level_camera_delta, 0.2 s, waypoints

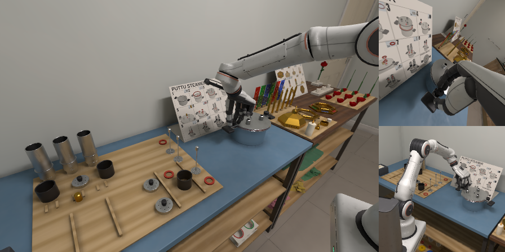R 230 439 803, 0 100 -1, 71 1 71, 35, tips 21 38 176, 33 95 178, 9 95 178, -14 57 94, -31 56 84. Base. Camera 571, 1 50 86, 100 -2 0

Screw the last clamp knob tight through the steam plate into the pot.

R502500498501391500501t500501500m500501500r500500501l501500501 B500500500
